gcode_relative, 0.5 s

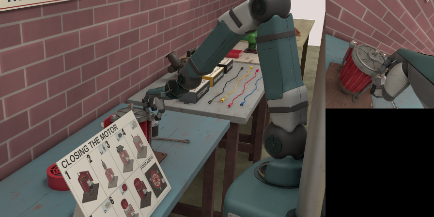R 560 -103 186, 25 3 -97, 91 -35 23, 10, tips 17 29 106, 17 65 108, 6 44 74. Base. Camera -236 1032 720, 52 -79 -34, -83 -56 2

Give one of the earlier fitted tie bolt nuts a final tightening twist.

G91 G1 X18.1 Y14.5 Z51.7 A-0.6 B3.0 C3.4 S10.0
